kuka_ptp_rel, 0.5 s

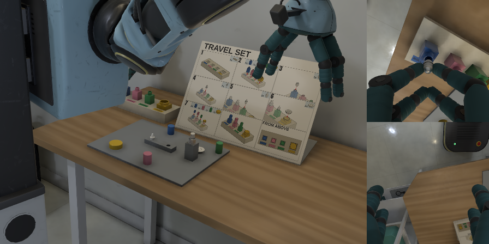R joints 50 130 -29 130 127 -94 -75, 259 -397 1138, 0 0 -100, 0 100 0, 112, tips 19 -66 131, 19 66 131, -19 66 131, -19 -66 131. L joints 80 55 -96 58 -80 84 -50, 511 429 870, -15 -13 -98, 63 -78 0, 8, tips 19 12 130, 19 -12 131, -19 -5 130, -19 5 130. Torso joints 708. Base. Camera -348 -750 1350, 64 65 -41, 73 -68 6

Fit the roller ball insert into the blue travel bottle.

L: PTP_REL {A1 -1.36, A2 -0.84, A3 -0.13, A4 -1.21, A5 -0.08, A6 -1.37, A7 -0.48}
L: GRIP(0.0)
L: SET_thumb({thumb_x 0.0, thumb_y 0.7, thumb_z 1.2})
L: SET_index({index_x 0.0, index_y 0.6, index_z -0.9})
